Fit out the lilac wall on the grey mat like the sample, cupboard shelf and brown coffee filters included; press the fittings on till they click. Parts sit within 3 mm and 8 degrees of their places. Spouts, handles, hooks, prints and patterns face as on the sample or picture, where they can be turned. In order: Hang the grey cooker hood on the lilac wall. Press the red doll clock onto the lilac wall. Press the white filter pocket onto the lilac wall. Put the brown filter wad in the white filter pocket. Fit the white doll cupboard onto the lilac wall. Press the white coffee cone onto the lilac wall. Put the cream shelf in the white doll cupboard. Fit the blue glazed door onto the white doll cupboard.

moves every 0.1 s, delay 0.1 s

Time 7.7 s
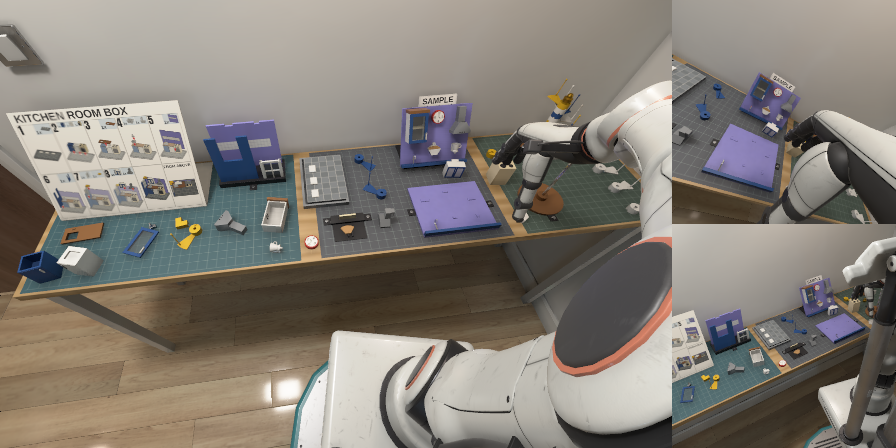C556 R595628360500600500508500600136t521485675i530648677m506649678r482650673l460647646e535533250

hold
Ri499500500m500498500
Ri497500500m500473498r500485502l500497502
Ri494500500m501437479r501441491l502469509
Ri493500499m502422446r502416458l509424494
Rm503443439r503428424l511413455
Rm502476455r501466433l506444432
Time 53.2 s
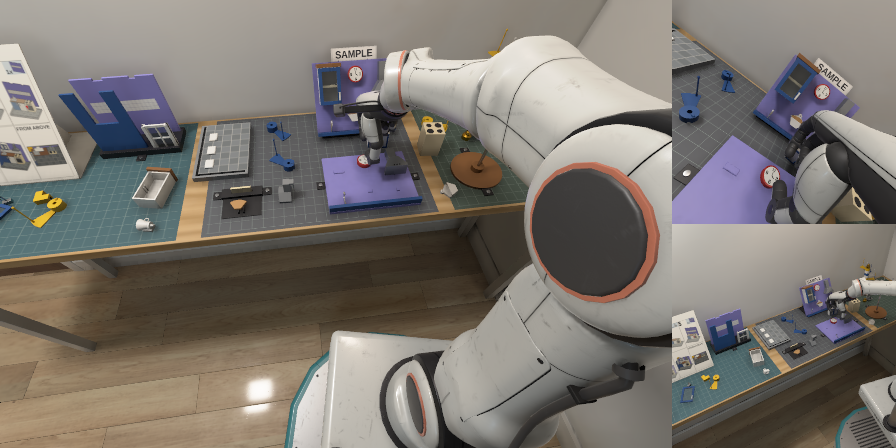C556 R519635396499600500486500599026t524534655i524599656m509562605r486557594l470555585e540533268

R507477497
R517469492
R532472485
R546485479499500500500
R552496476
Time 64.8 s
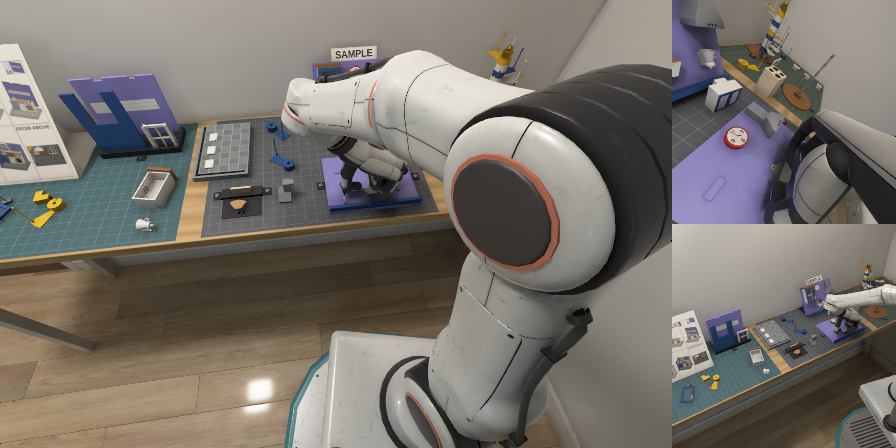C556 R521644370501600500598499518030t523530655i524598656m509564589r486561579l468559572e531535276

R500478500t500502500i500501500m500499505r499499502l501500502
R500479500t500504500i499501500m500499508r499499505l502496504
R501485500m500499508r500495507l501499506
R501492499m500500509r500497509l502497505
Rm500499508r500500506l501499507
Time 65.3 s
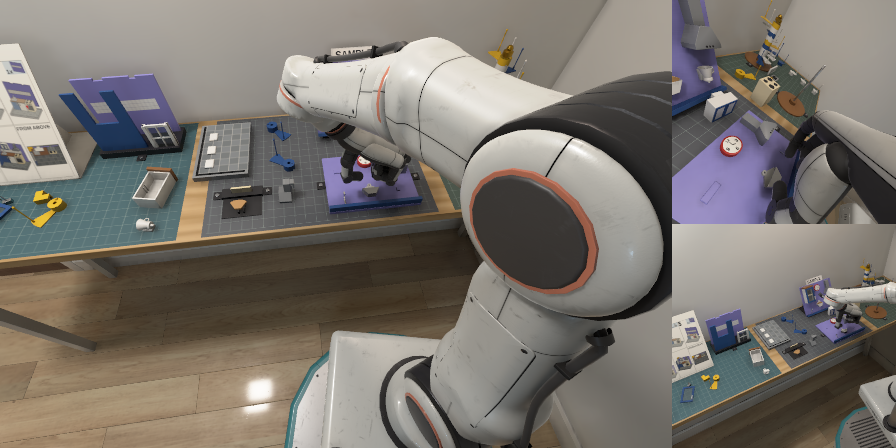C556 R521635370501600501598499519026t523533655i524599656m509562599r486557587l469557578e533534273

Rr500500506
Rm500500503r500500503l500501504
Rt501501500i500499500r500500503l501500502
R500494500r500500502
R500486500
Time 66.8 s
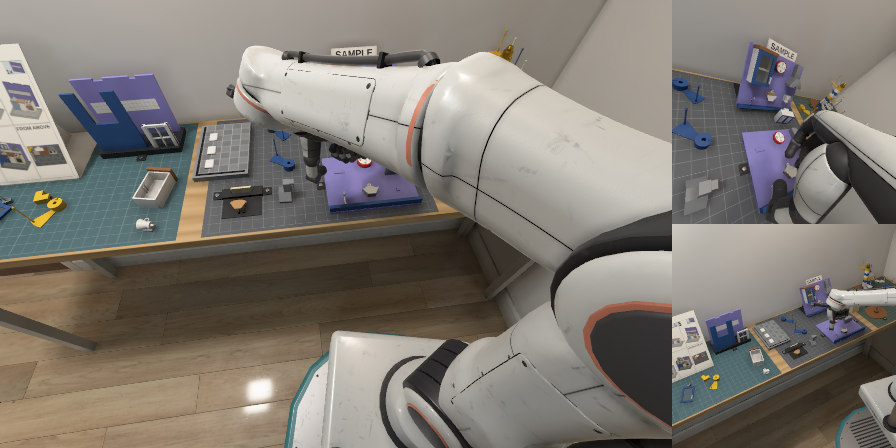C556 R494623367502600500552499586024t524535655i524598656m509562606r486557594l470555584e541532257

R480499497500470502500
R480500496500469502500
R481500497500470502500
R481500497500470502500
R482500497500470502500
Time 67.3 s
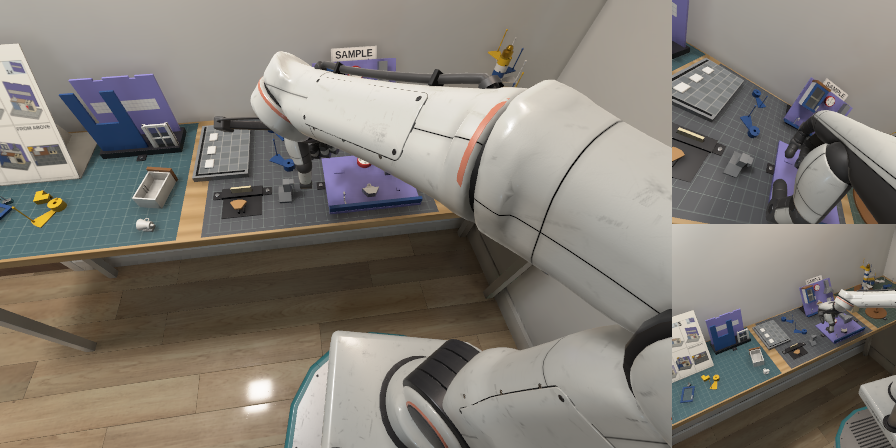C556 R483623365502600500497500600024t524535655i524598656m509562606r486557594l470555584e545533251

R483500497500471502500
R483500498499473502500
R484499498499475502500
R485499498500476502500
R485500499500476502500
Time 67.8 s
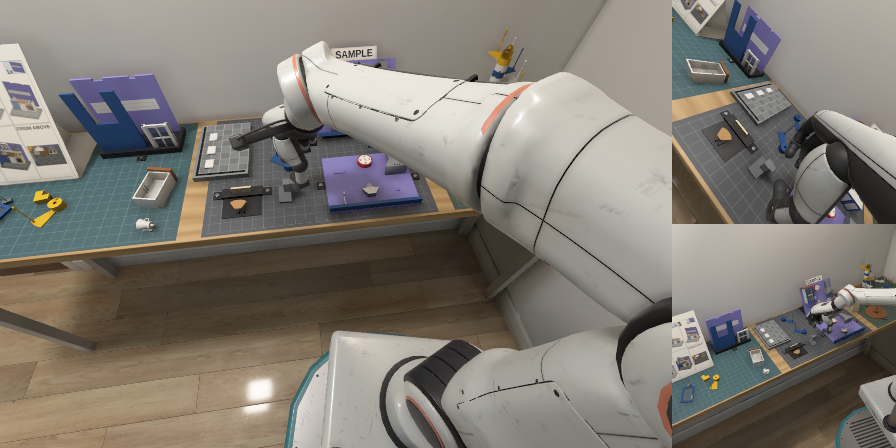C556 R473623364502600500448501585024t524535655i524598656m509562606r486557594l470555584e544533252

R484500499500476502500
R483500498499475502500
R481500497499473502500
R479500498499471502500
R478500497499471501500
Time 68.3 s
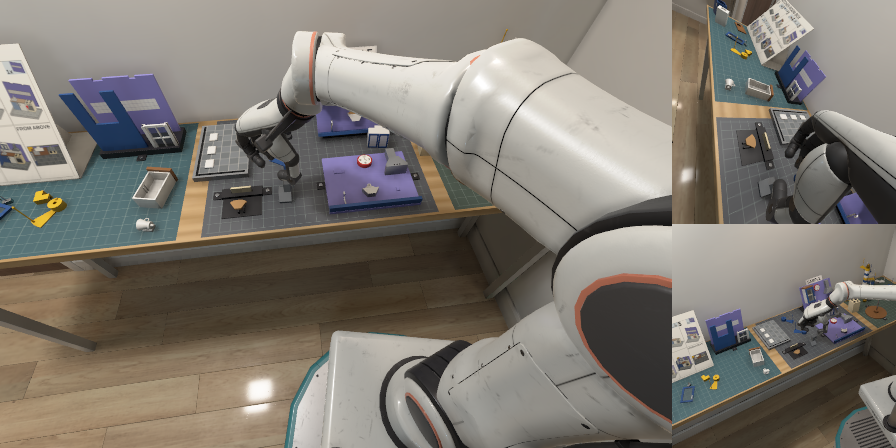C556 R463623363501600501413501550024t524535655i524598656m509562606r486557594l470555584e539533262

R475500497499470501500
R472501497498470502500
R469503496498470502500
R468509496499473501500
R471516496499479501500
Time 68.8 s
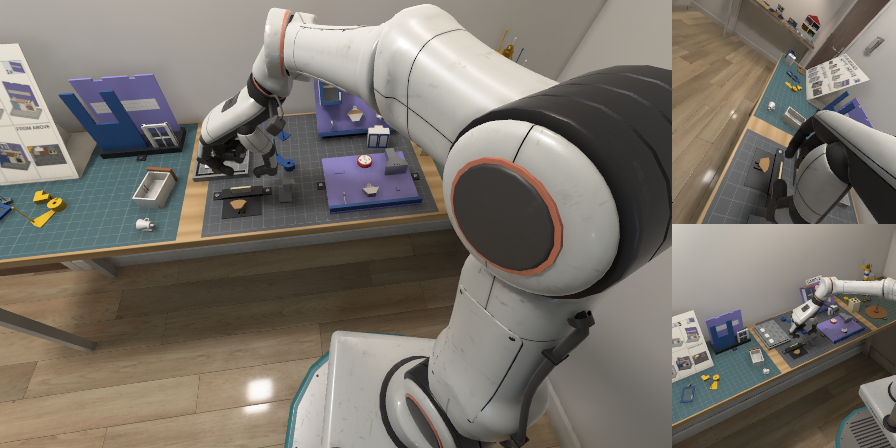C556 R448624361501600501400501500024t524535655i524598656m509562606r486557594l470555584e531535276

R481524497499490501500
R491525498
R497519499499500501500
R500512499
hold
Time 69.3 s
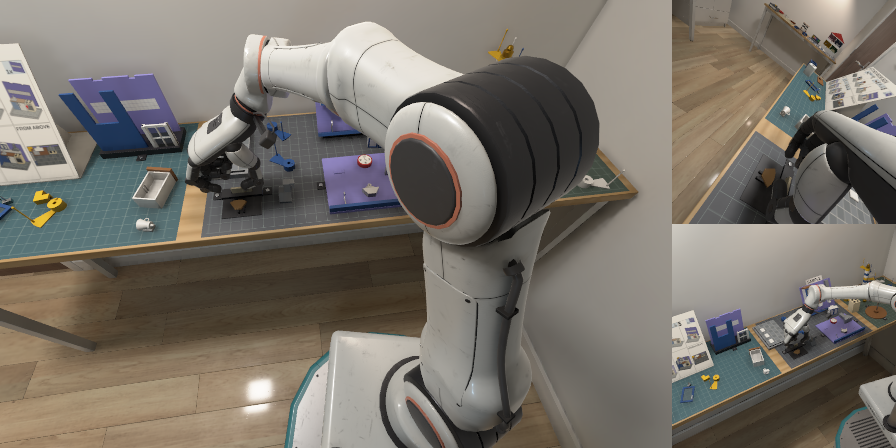C556 R440635360501600499401501486024t524535655i524598656m509562606r486557594l470555584e524539286

hold
hold
hold
R500504499
R500509499501501501500
R500513500
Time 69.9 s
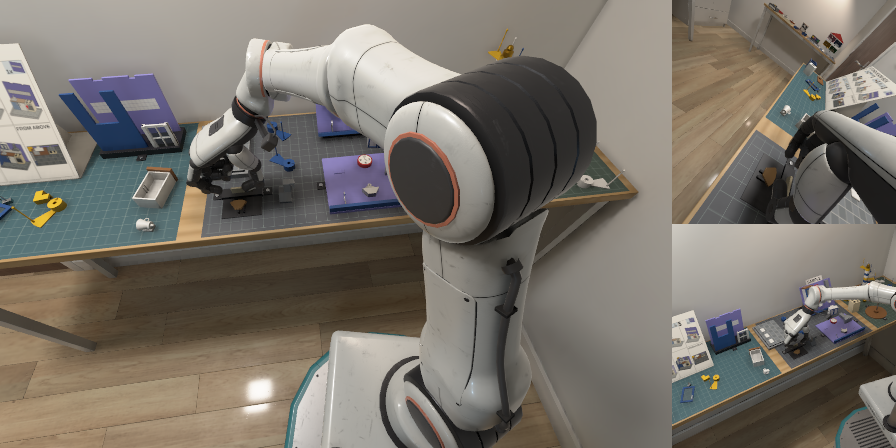C556 R440637360500600500401500486024t524535655i524598656m509562606r486557594l470555584e523540287

R500514500500502500500
R500515500
R501513499
R501510499501500501500
R501506499
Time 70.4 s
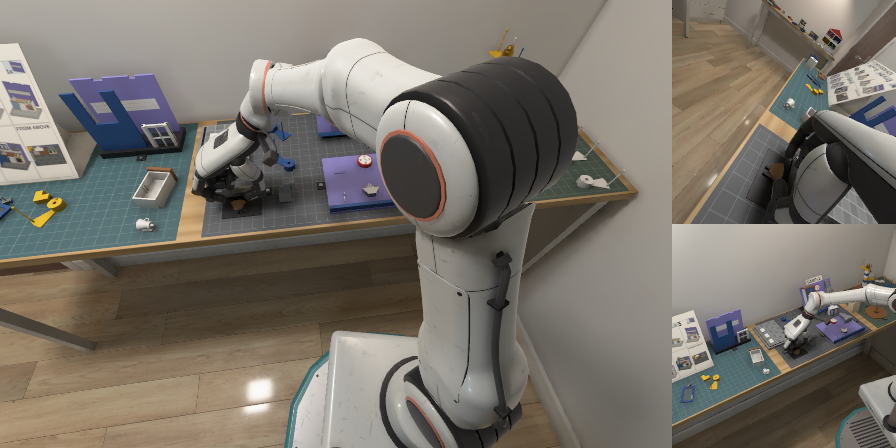C556 R440645360500600500401500488024t524535655i524598656m509562606r486557594l470555584e522541288

R501502499
hold
hold
Rt500503500i500498500
Rt501506500i501495500
hold
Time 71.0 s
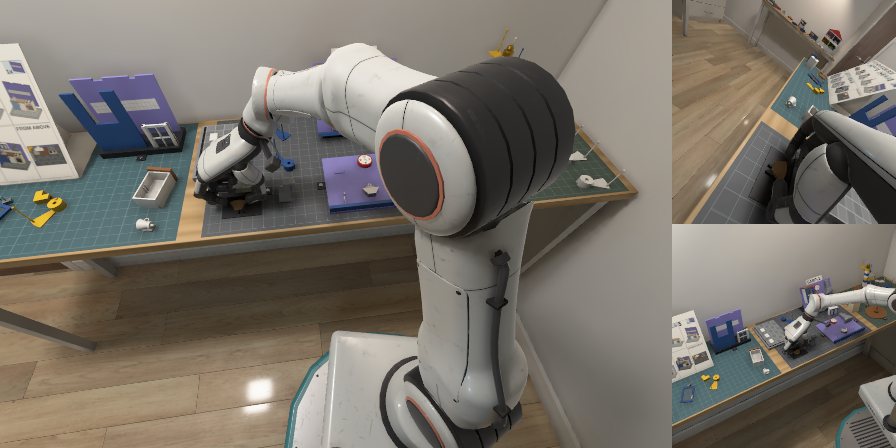C556 R440646360500600500401500488022t524536655i524597656m509562606r486557594l470555584e522541288

Ri500495500
Ri500495500
Rt500501500
Rt500502500i501495500
Rt500503500i501495500
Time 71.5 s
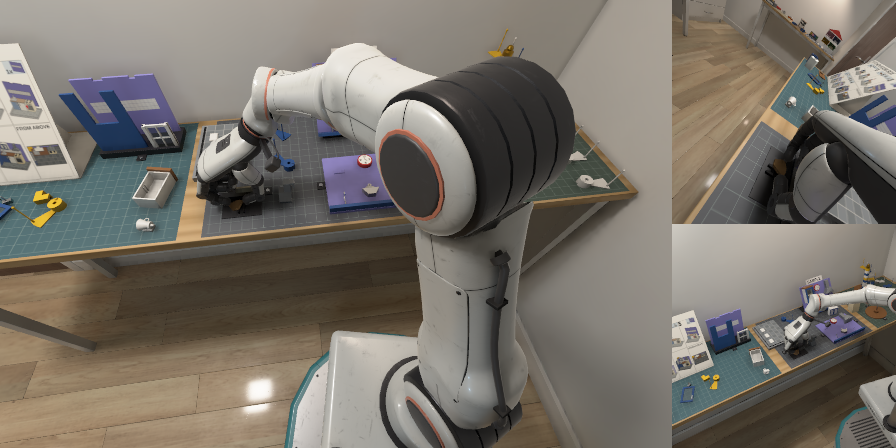C556 R440646360500600500401500488013t525541655i525590656m509562606r486557594l470555584e522541288

Rt500504500
Ri500495500
Rt500504500i500495500
Ri500495500
Rt500504500i501495500
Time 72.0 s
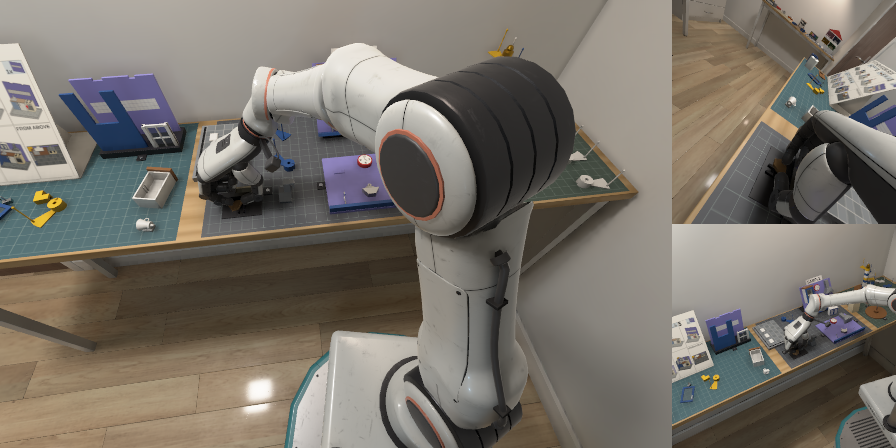C556 R440646360500600500401500488004t525547655i526582657m509562606r486557594l470555584e522541288

Rt500504500i501495500
Rt500504500i501495500
Rt499500499i500495500
Rt500501499i499500500
Rt500503498i500499499m500500497r500500498l500501499
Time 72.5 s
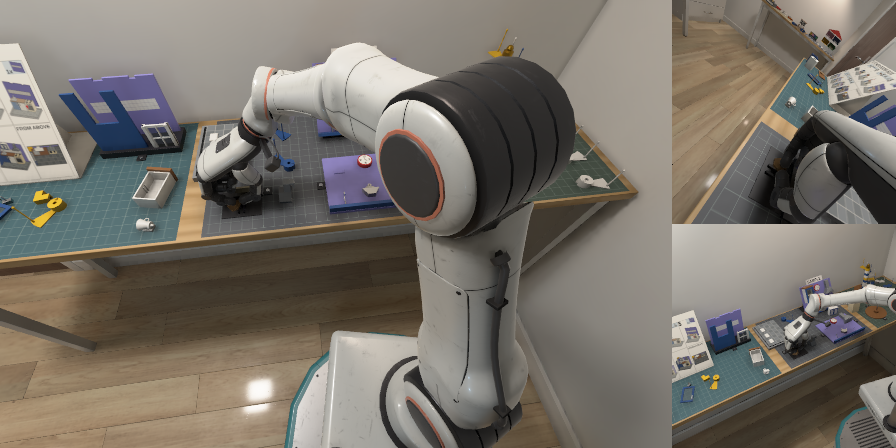C556 R440646360499600500401499488000t524548655i526576656m509562606r486557594l470555584e522541288

R501500500t501506498i501497499m500499495r500500496l501500496
Rr500500496
Rm500500495r500500496l501501496
Rt500505498m500500495r500500496l501501496
Ri500499500r500500496
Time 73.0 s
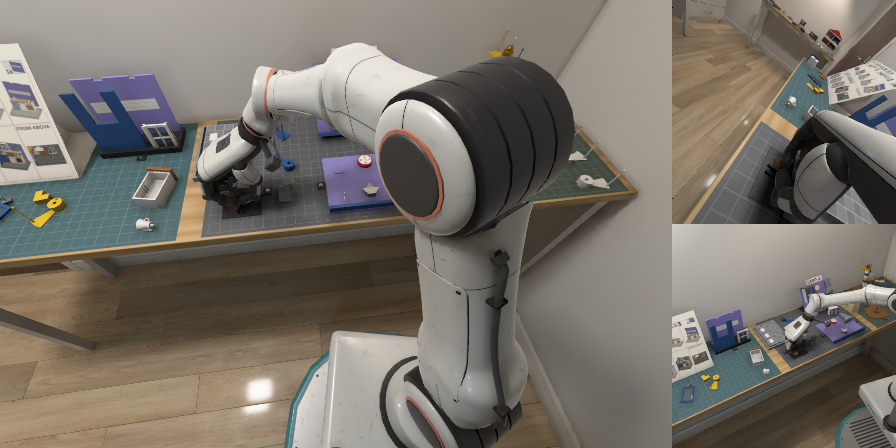C556 R440646360499600500401499488000t525551655i527573655m509562598r486557588l470556579e522541289

Rt500505498m500500496r500501496l500501497
R501499499500500501500i500499500m500500496r499501496l500501497
R502499499499500502500
R504498500498501503500m500501497r499501497l500501498
R505498500498501505500
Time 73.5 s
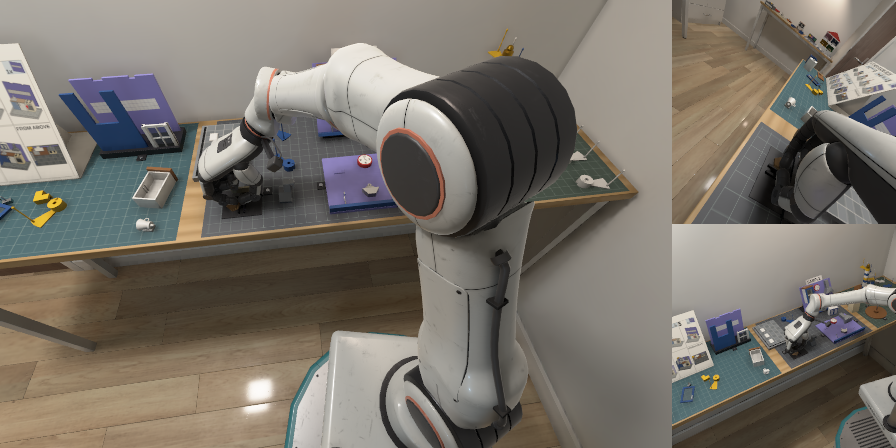C556 R440646360497600499401497489000t524552655i527572654m509562593r486558583l470558575e523541289

R506498499497501507500
R507498500496502507500t501504498i500499501m500501499r500502499
R507499500496502507500
R507500500496502508500
R507501500497502507500
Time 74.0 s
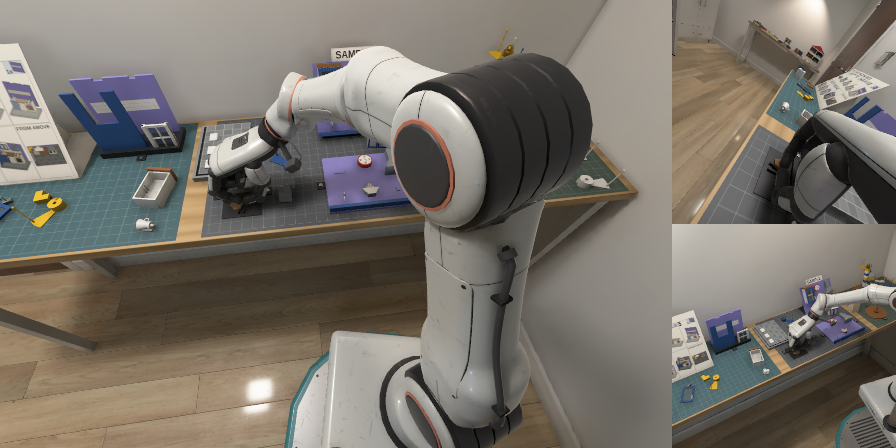C556 R443645360483598493402482493000t524552655i527572655m509564591r486560581l469558574e525541290

R506501499497502506500
R505501499497501506500
R504501500498501505500t501505497i500499500
hold
hold
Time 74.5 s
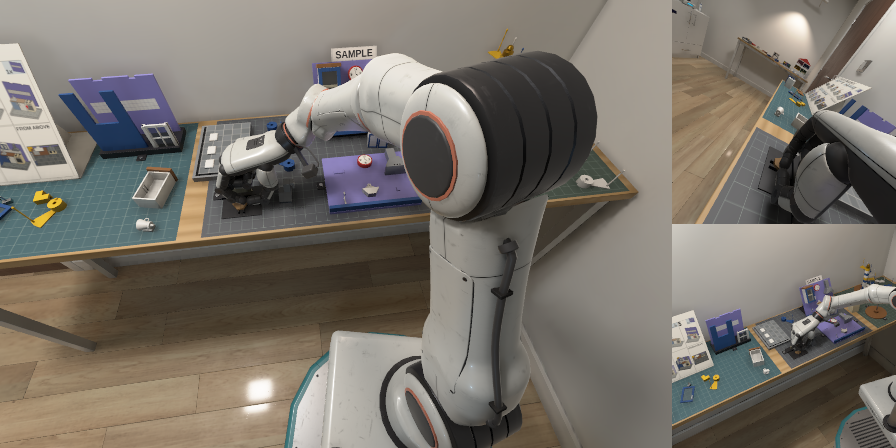C556 R444646360474596489404473496000t524552655i528572654m509564591r486560581l469558574e527541292

hold
R501499499t500503498i499501501m500500501r500500501l500500501
Rt500495499i498512502m500500503r500499505l501499502
Rt499487501i497517501m499498510l501498508
Rt499483500i497522501m499499507r500498510l500498505
Ri498517501
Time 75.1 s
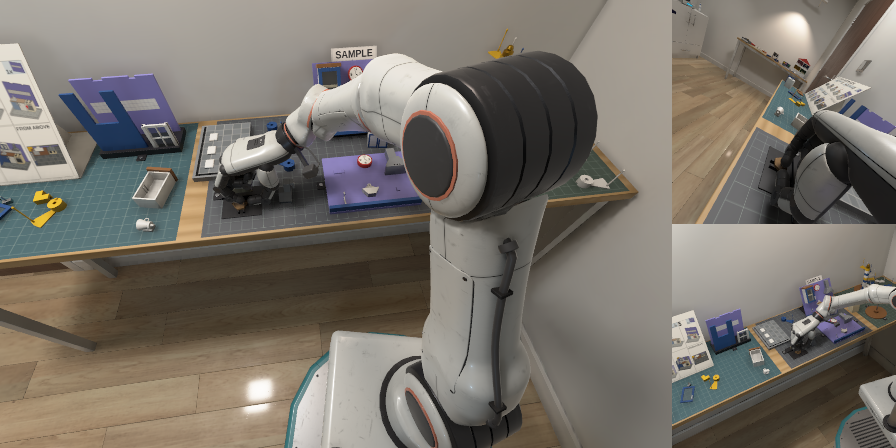C556 R444646360474596489404473496007t524544655i525585656m509562598r486559586l470557579e527541292

Rm500500503r500499506l500500502
Rm500500506l501500502
Ri500501500l501500502
Rl500500502
Rm500500501l500500502
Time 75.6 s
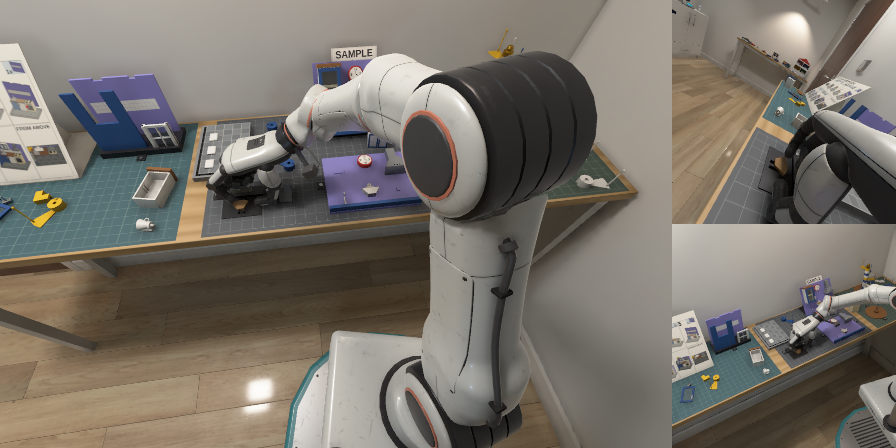C556 R444646360474596489404473496024t523535655i524598657m509562604r486557594l470556582e527541292

hold
Rl501499501
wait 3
R500498499501499498500
R499496499503497495500
R497494498505495492500
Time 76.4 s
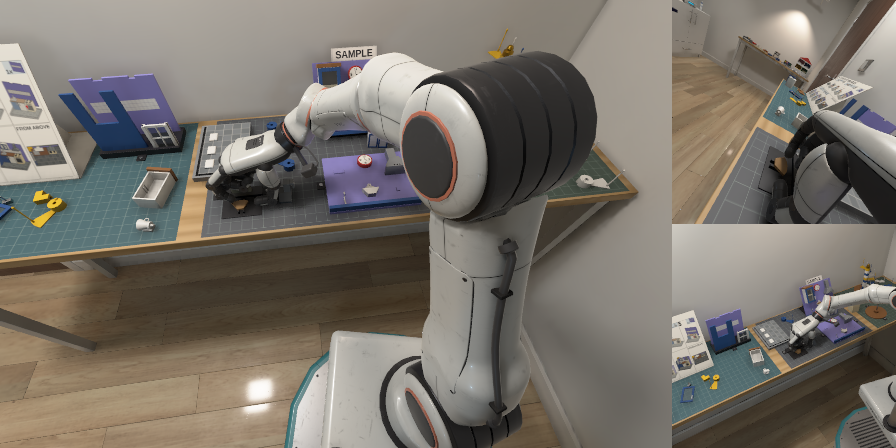C556 R444646360476597490403476495024t523535655i524598657m509562605r486557594l470555584e527541291

R495494498505494490500
R493495499505494489500
R494497499505494490500
R495498499504495492500
R496499499503497494500
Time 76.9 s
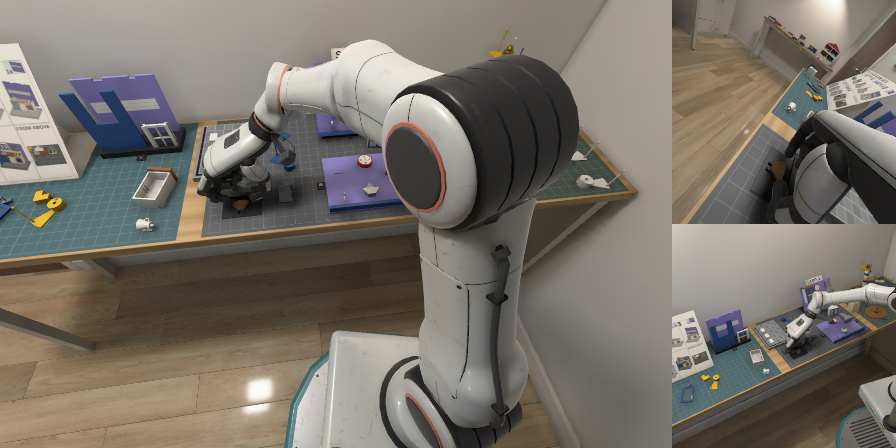C556 R442644360497600498402496482024t523535655i524598657m509562605r486557594l470555584e523541290

R497499499502498496500
hold
hold
hold
R500500499
R500502499500499500500
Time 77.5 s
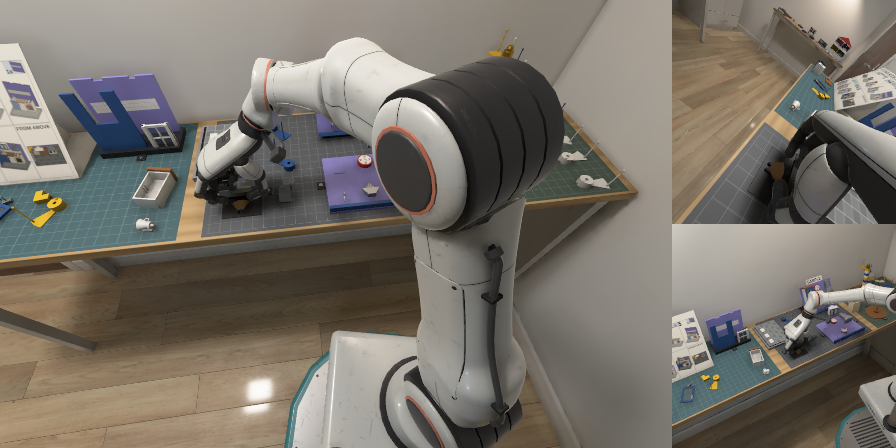C556 R441644360500600500402500480024t523535655i524598657m509562605r486557594l470555584e522541290

R500504499
R501504499
R501503499501500501500
R501502499
R501500499500500500500
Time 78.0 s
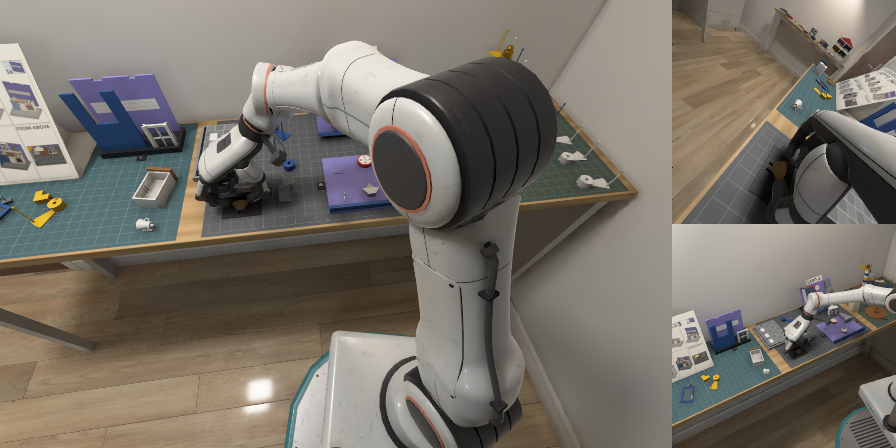C556 R441646360500600500402500479024t523535655i524598657m509562605r486557594l470555584e521542291

hold
hold
Rt501504500i500497500
Rt501506500i500495500
Ri500495500
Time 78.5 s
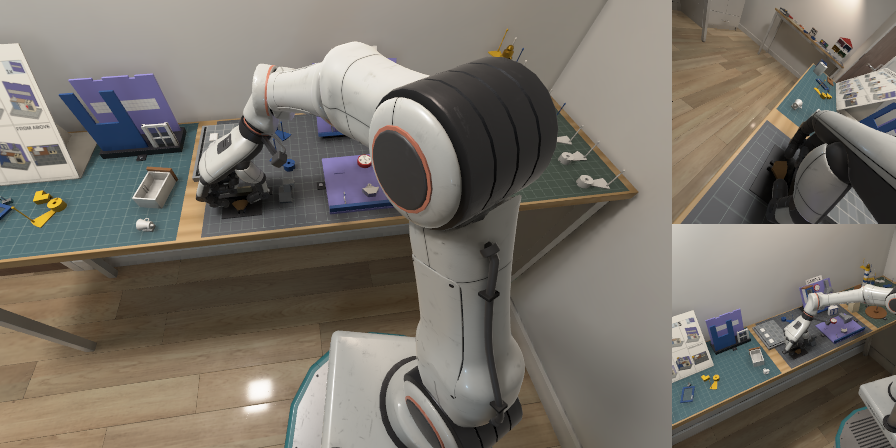C556 R441646360500600500402500479022t524536655i524597657m509562605r486557594l470555584e521542291

Ri501495500
Ri501495500
Rt500497500i500499500
Rt500499499i500498499m500500499r500500499l500500499
Rt500502498i500497498m500500495r500500496l501500496
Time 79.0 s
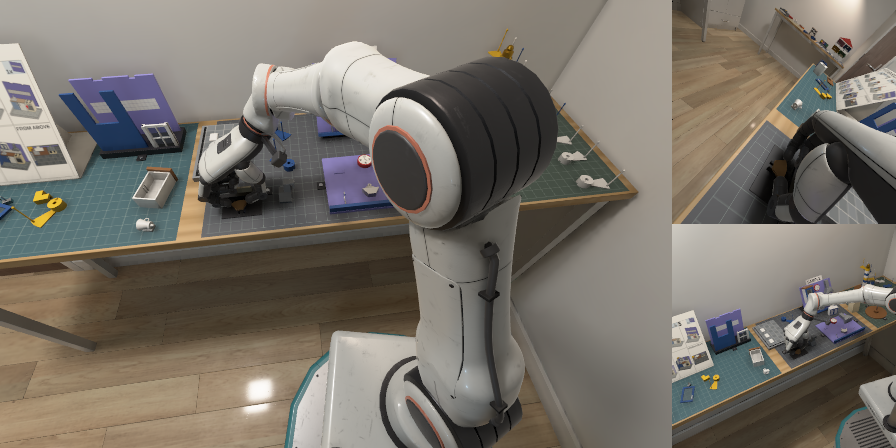C556 R441646360500600500402500479017t524538655i524592657m509562605r486557594l470555584e521542291

Rt500504498i500495498
Rm500500495r500500496l501501496
Rm500500496r500500496l501501496
Ri501496499m500500496r500500496
Rt500503499m500500496r500501496l500501497
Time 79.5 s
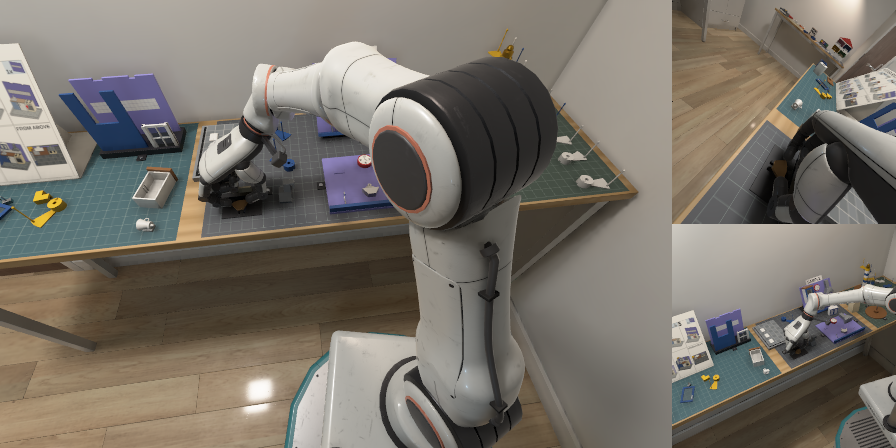C556 R441646360500600500402500479017t524539654i524592657m509562597r486557587l471556578e521542291

R501497499i500497499m500501497
R501490499i500497499m500501499r499502499l500501500
R501480500m500500501
R506465501
R514454502
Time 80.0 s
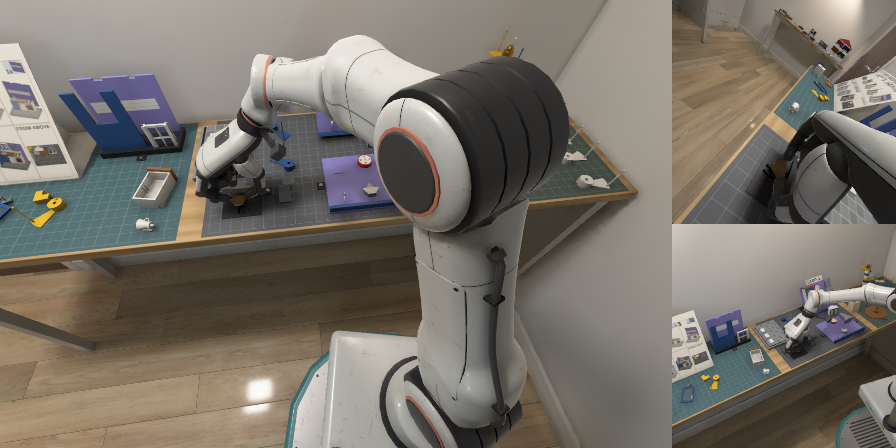C556 R442638360500600500402500479017t524539654i524592657m509562596r486559585l470557577e523540288

R531456506
R547466510501501500500
R558480512501502500500
R562492512501502500500
R564499512502502499500t501504499i501496498m500500499r500501499l500500499
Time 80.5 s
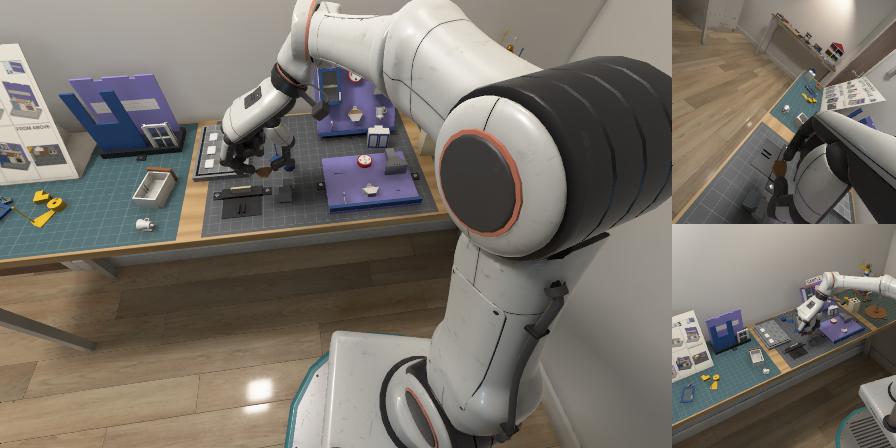C556 R463623365498600503402499481017t524539654i524592657m509562596r486559585l470558577e531537282

R565500512502502499500i501495498m500501497r500501498l500500498
R563501512502501499500r500501497l500501498
R565501513502502499500m500501497
R564503512501502499500t500505499r500501498
R561506512501501499500
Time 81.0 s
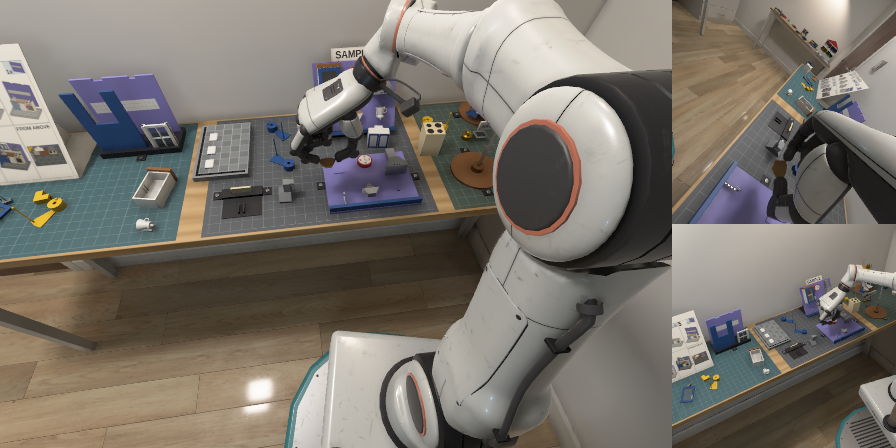C556 R500623373497600508401498485018t524538655i525591657m509563592r486560583l469558575e540535278

R553519511501501498500
R543532508
R527538504
R512535502500500499500
R504526500
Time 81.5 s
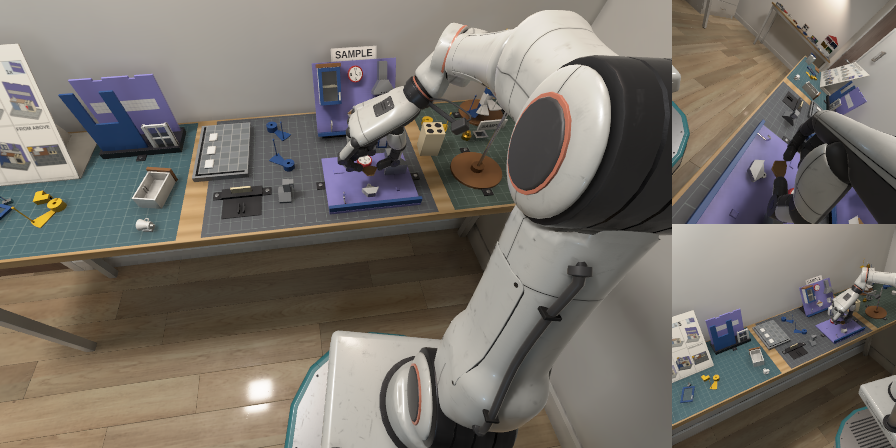C556 R519636377498600508401499486017t524538655i525591657m509563592r486560582l469559575e543537284

R501516499
R500507499
hold
hold
hold
R501501497501501501500
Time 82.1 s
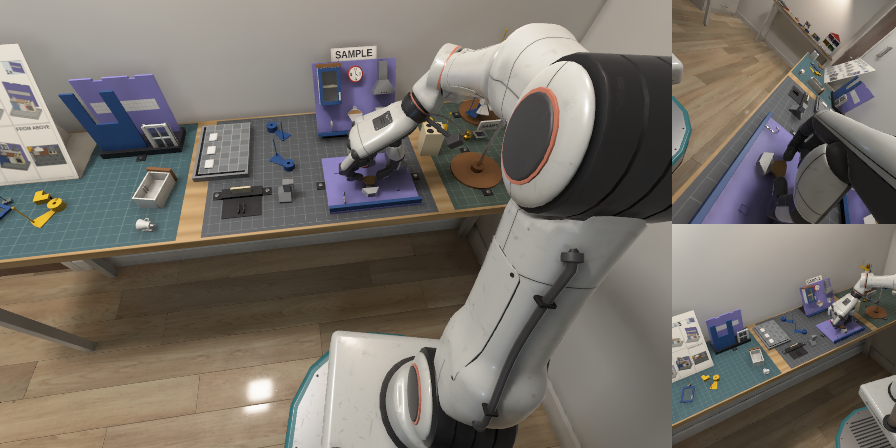C556 R519643377498600509401500486017t524538655i525591657m509563592r486560582l469559575e544538287

R501503496502501502500
R501503497
R501503498501501501500
hold
R500500499500500500500
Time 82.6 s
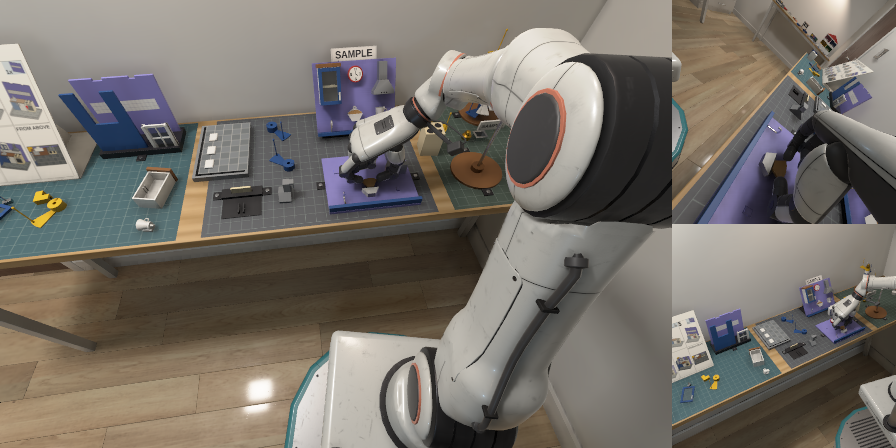C556 R519645376496599511401498488017t524538655i525591657m509563592r486560582l469559575e544538286

hold
hold
hold
R501499498
R501499496
R501499495499500500500
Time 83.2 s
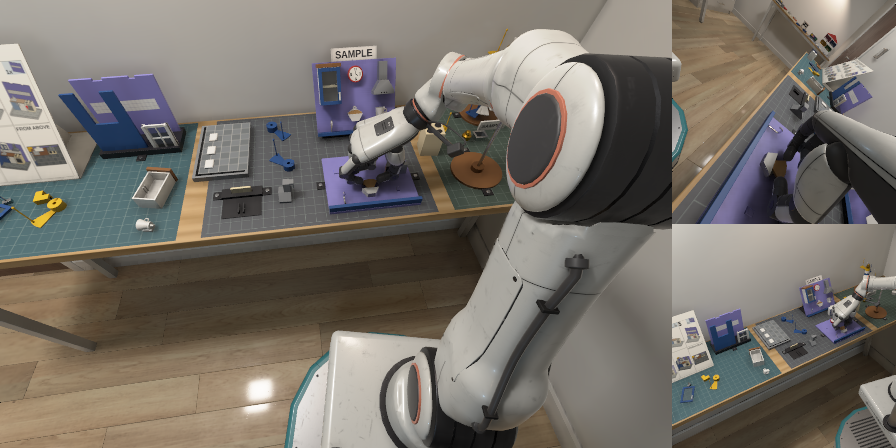C556 R519645376496599510401498487017t524538655i525591657m509563592r486560582l469559575e544537286

R500500496498500500500
R500500496497500500500
R501500496496500499500
R501499496497500499500
R501499497498500500500
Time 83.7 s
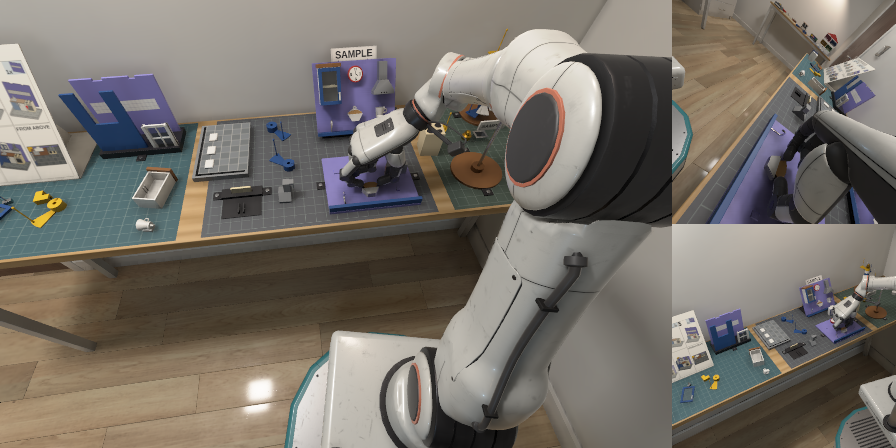C556 R520645374497600506401498488017t524539655i525591657m509563592r486560582l469559575e544538287

Rt501504499i501496499l501500499
Rt501503499i500497499m500499501r500499501l501499501
Rm500499503r500499502l501499502
R500500499r500499503
Rt500502499i500498499r500500501
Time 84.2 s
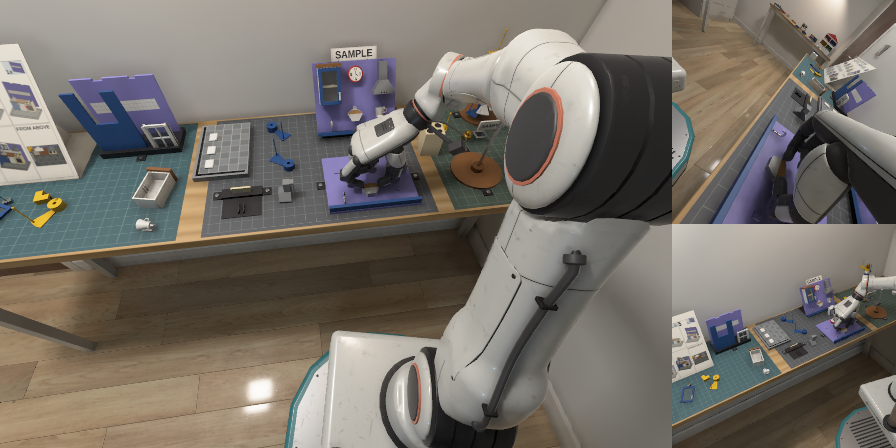C556 R520645373497600504401498488017t524539655i524591657m509562594r486559584l470558576e544538287

Rt500501500i500499500m500500499r500500499l500500499
Rt500499500i500501500m500500498
Rt500498500i500502500
Rt500497500i500503500
Rt500498500i500504500m500500504r500499503l500500502
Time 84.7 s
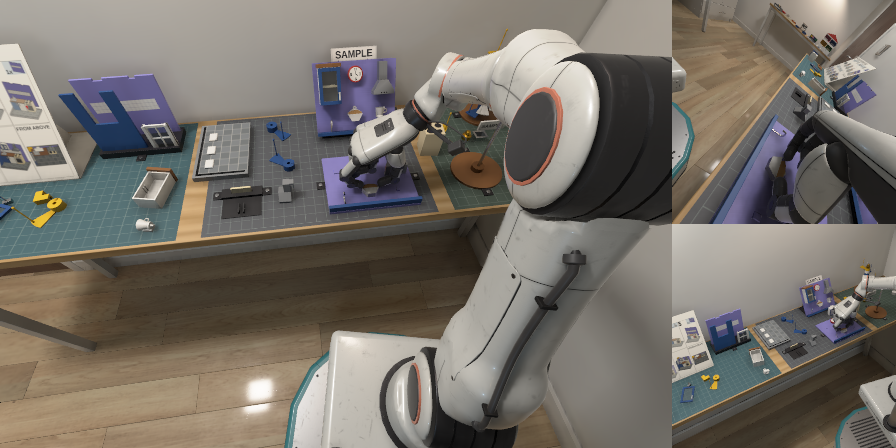C556 R520645373497600504401498488019t524537655i524593657m509562593r486559583l469557575e544538287

Rt499500500m500499508r500499506
Rt500501500m500500509r500499506l500499502
Rm500500507r500499506l500500502
R500499501499500499500m500500505r500499504l500500502
R499500504l501500502
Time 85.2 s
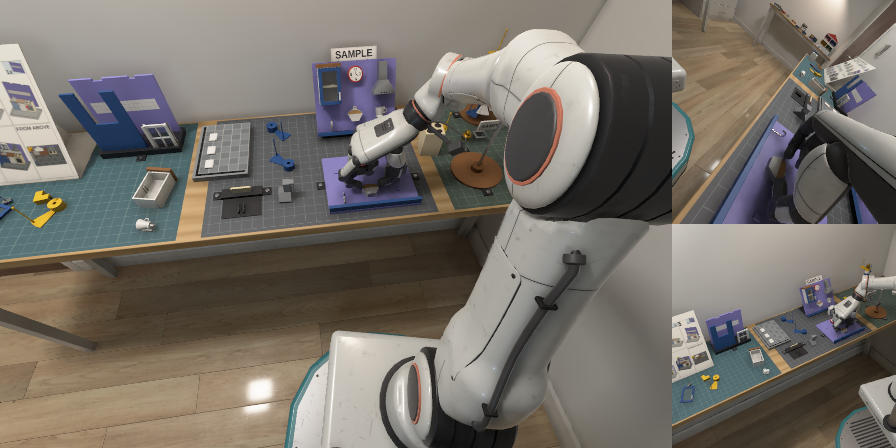C556 R520645374498600504401498488020t524537655i524596657m509562604r486557591l469557579e544538288

R498501506498499499500r499500502l501500502
R498501506497499498500l500500502
R498500504l500500502
R499499503499499499500r500500501l500500502
Rl501500502
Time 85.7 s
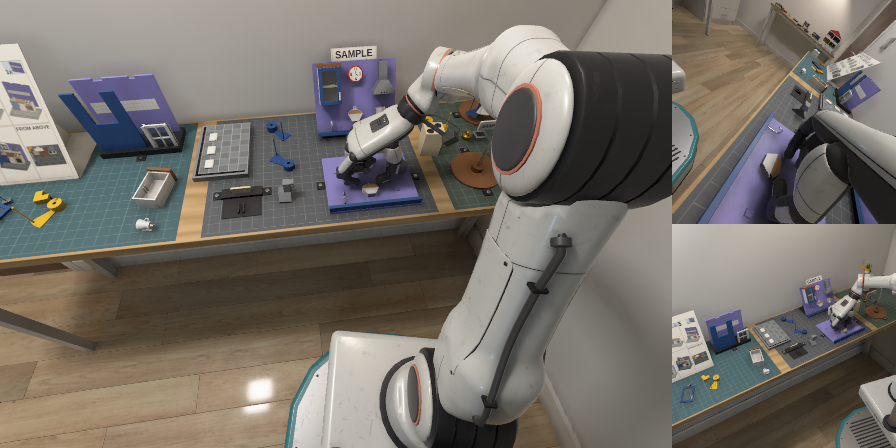C556 R519646376500600500401500486020t524537655i524596657m509562605r485557593l469557582e544540292

hold
Rl501499501
Rl500499501
Rt500503500i500497500l500499502
Rt500509500i500491500
Rt500502499i500499499
Rt500502499i500498499m500500498r500500498l501500498
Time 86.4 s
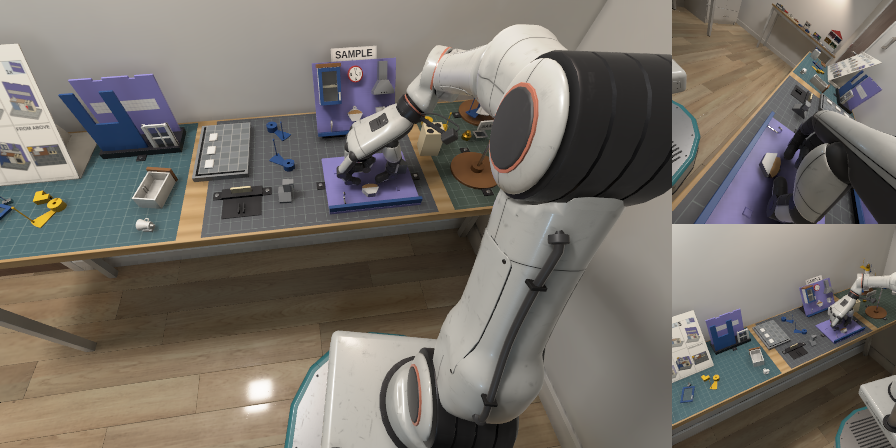C556 R519646377500600500401500486013t524542655i524591657m509561605r486557594l469556585e544540292

R500500498t500498500i500497500m500500501r500500499l501500500
Rt500505500r501500500
R501499498t500503500i500495500r500500501
R501499498t500504500i500495500
R501499497t500503500
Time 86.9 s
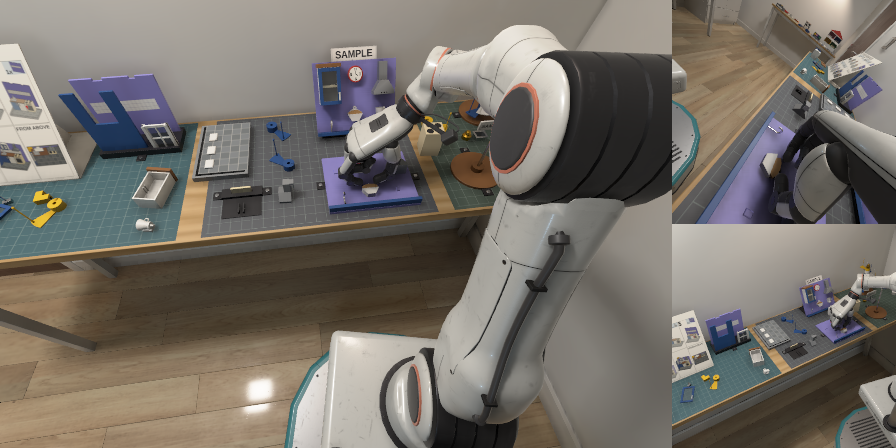C556 R519646376501600500401500486008t524545655i525588657m509561605r486557594l470556585e544540292

Ri500497500
R501499498t500503500
R501499497t500500499i500497498m500501499r500500499l500500499
Rt500501500i500500499m500501500r500501500l500499500
R500499497i500498499
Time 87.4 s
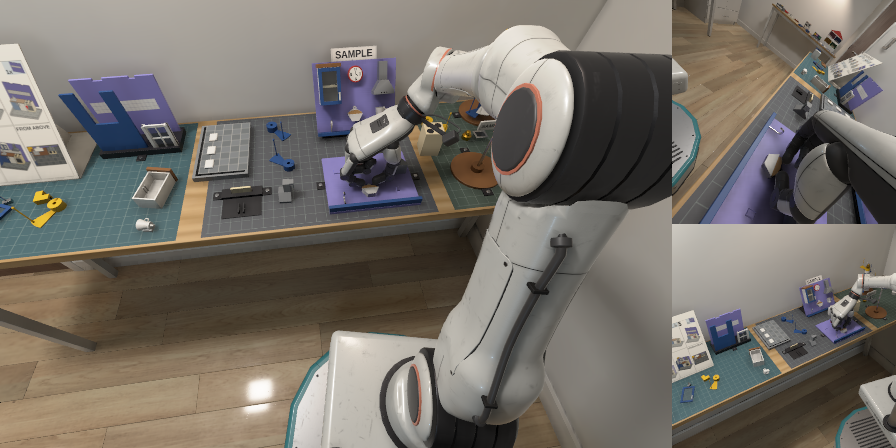C556 R519646375500600500401500486004t524547654i525584656m509562605r486557593l470556584e544540291

Rt500502500i500498500m500500497r500501497l500500498
R500499498t501502500i500500501m500500501r500499500l501500500
Rr500499501
hold
hold
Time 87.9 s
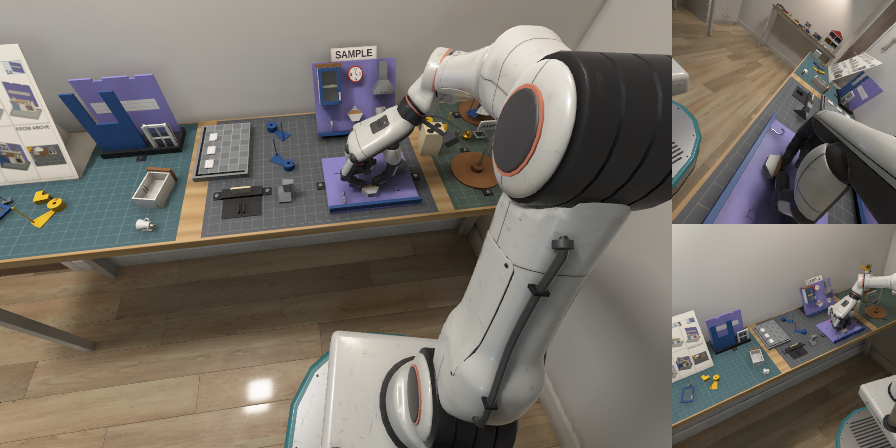C556 R519646375501600500401500486004t523548655i525585657m509562606r486557594l470555585e544539291

Rt502502499
hold
Rt503503499
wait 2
R500497500
R500494502t503503499
R499488502
R500484500t501501499
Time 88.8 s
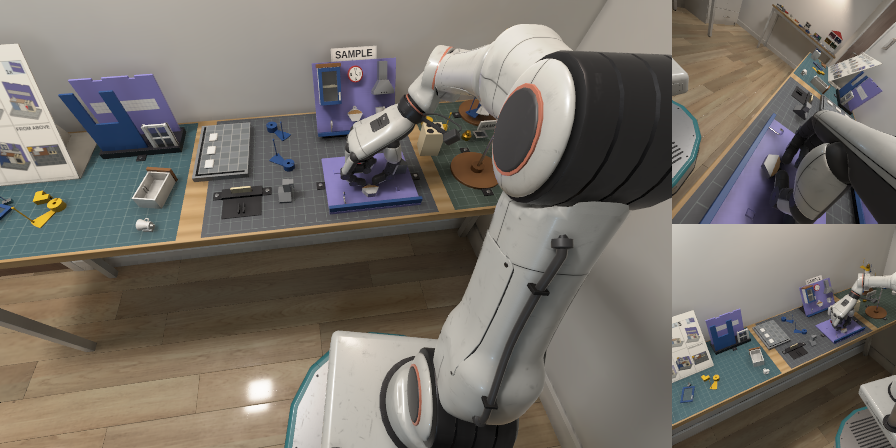C556 R519645375500600500401500486002t525549655i525585657m509562606r486557594l470555585e544540291

R501481499t499499500
R501482499t498498501
R500487500
R500492500
hold
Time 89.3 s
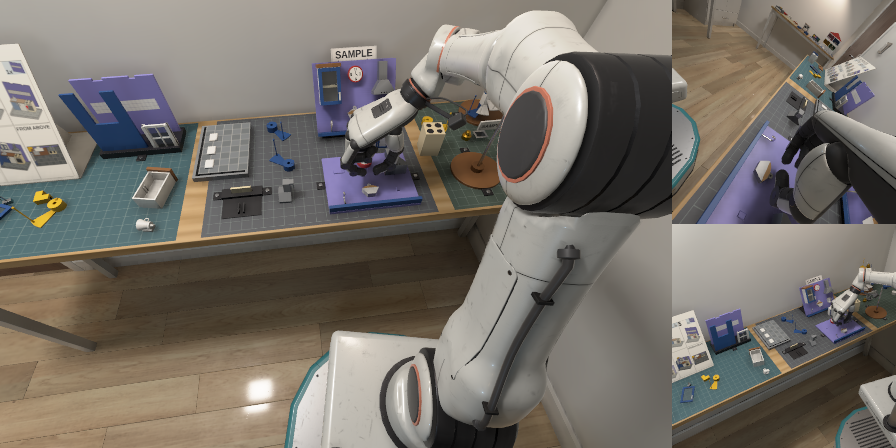C556 R519636376500600500401500486002t525549655i525585657m509562606r486557594l470555585e543538288

R501498499
hold
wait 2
Rt500495505i498507507
R500499499t500483516i496526519
Rt500456522i494549520
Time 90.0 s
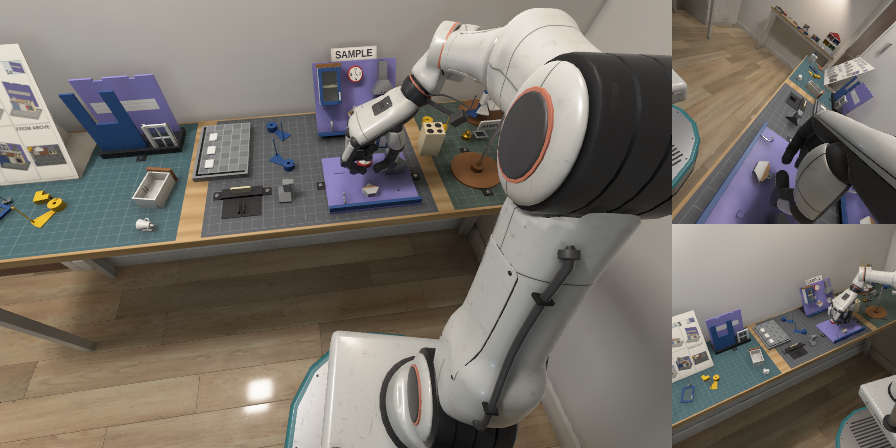C556 R519635376500600500401500486004t524548656i525586659m509562606r486557594l470555585e543538288

Rt496446515i496549511
Rt499459506i501532502
Rt498478499
Rt500492498i502507498
Rt499494498
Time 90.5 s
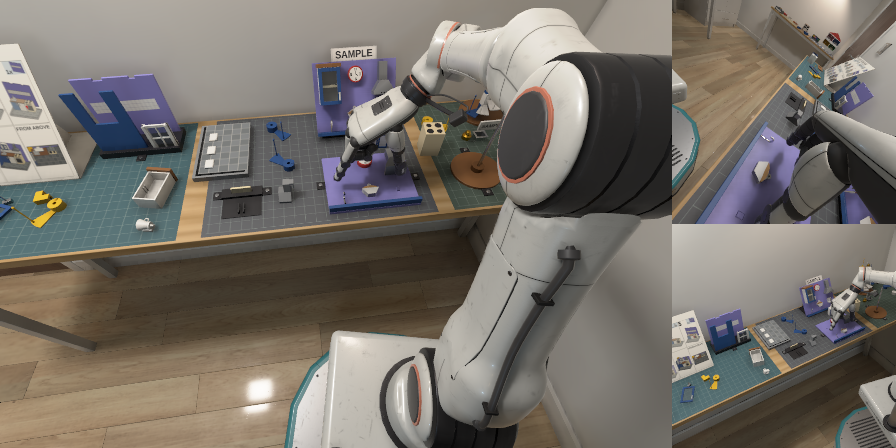C556 R519635376500600500401500486092t522489677i522643678m509562606r486557594l470555585e543538288

hold
hold
R500491499t500511501i500497500
R498482499t500517501i500491500
R487472499500501500500t500517501i500491500
